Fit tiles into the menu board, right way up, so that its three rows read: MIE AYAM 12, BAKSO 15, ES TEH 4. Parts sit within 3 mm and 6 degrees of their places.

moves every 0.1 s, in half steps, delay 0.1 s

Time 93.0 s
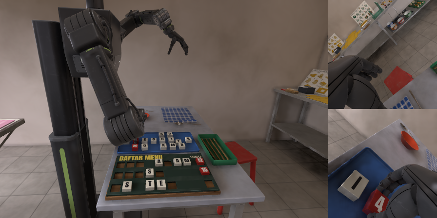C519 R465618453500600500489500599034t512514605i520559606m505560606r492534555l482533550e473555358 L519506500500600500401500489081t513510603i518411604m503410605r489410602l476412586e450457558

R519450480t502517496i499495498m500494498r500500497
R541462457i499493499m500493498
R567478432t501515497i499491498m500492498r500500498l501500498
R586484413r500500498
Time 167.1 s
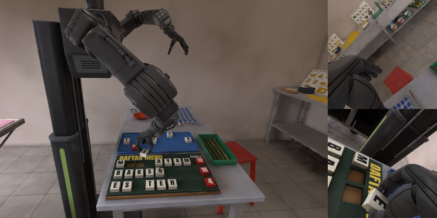C519 R481607407501600501404501528025t513520604i520558605m505557605r492535547l482535543e492525341 L519506500500600500401500489081t513510603i518411604m503410605r489410602l476412586e449457558

R473506458498432501500
R482506473498454501500
Re510498511
hold
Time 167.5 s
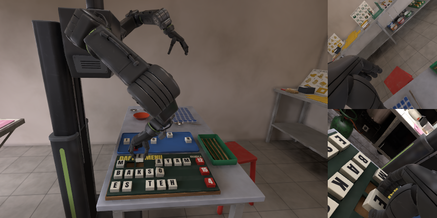C519 R477608400500600500400500492025t513520604i520558605m505557605r492535547l482535543e494525343 L519506500500600500401500489081t513510603i518411604m503410605r489410602l476412586e449457558

hold
hold
hold
R499512498499498498500
R501522497500496500500
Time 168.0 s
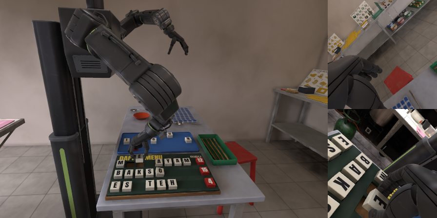C519 R477609400500600500400500491025t513520604i520558605m505557605r492535547l482535543e495525344 L519506500500600500401500489081t513510603i518411604m503410605r489410602l476412586e449457558

R501528497500496500500
R500526500
R500522500
R498518501
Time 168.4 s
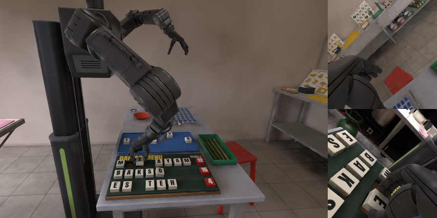C519 R478613400500600500401500489025t513520604i520558605m505557605r492535547l482535543e495527346 L519506500500600500401500489081t513510603i518411604m503410605r489410602l476412586e449457558

hold
hold
hold
hold
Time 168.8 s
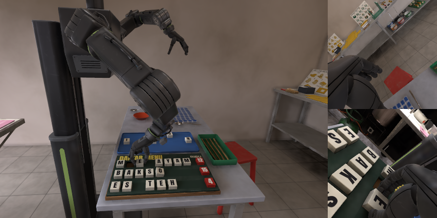C519 R478615400500600500401500489025t513520604i519558605m505557605r492535547l482535543e495528347 L519506500500600500401500489081t513510603i518411604m503410605r489410602l476412586e449457558

hold
Rt500507499i500496500m500496499
R499498498500498500500t501500500i500499500m500499500
Rt500499500i500501500m500501500
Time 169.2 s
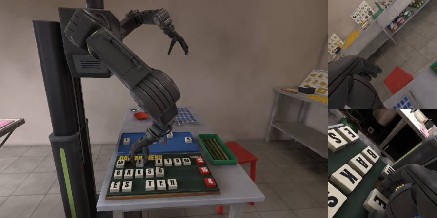C519 R478615400500600500401500489026t513519605i520558606m505558605r492535547l482535543e495528347 L519506500500600500401500489081t513510603i518411604m503410605r489410602l476412586e449457558

R497496499t500499500i500502500m500502500
R497480499t500499500i500503500m500503500
R496466502500504500500t500498500i500503500m500503500
R489464519500518500500t500492500i500508500m500509500r500499502l500499502
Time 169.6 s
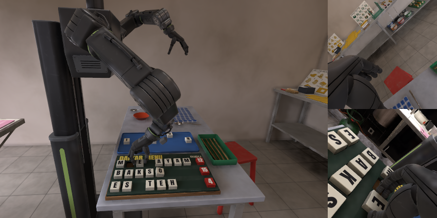C519 R478613400500600500401500488031t513517605i520561606m505560605r492535547l482535543e495528346 L519506500500600500401500489081t513510603i518411604m503410605r489410602l476412586e449457558

R479472539500536500500t500491500i500510500m500510500r500499505
R467482565500556500500l500498504
R460488582500572500500l500500503e487520502
R454492592502582499500r500500502l500500503e484526503
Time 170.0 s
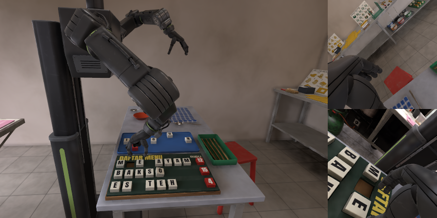C519 R474609407500600500400500509049t513509605i520570606m505570605r492534552l482533546e494527345 L519506500500600500401500489081t513510603i518411604m503410605r489410602l476412586e449457558

R452494597502586499500
R451496600503586501500r500500502
R451500600503588501500l501500501
R451504600503588501500r500500502
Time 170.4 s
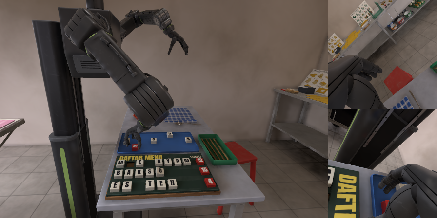C519 R467608423501600499416501554050t513508605i520571606m505571605r492534554l481534548e491532346 L519506500500600500401500489081t513510603i518411604m503410605r489410602l476412586e449457558

R449506601503588501500
R449508601504588500500l500499501
R450510598504586498500
R455514589504578498500
